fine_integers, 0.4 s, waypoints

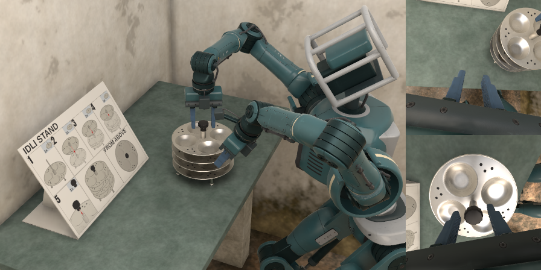R 415 -192 176, 0 0 -100, -100 3 0, 50. L 385 32 197, 40 -32 -86, -62 -79 0, 32. Base. Camera 572 1268 1090, -9 -83 -55, -99 11 0
41501,-19220,17553,-21859,22532,-31,5040,38487,3175,19718,27151,-9374,7404,3163,0,0,0

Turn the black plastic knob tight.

45421,-23121,22434,-24249,19981,41,5040,38504,3170,19673,27151,-9375,7402,3163,1,-15,-3
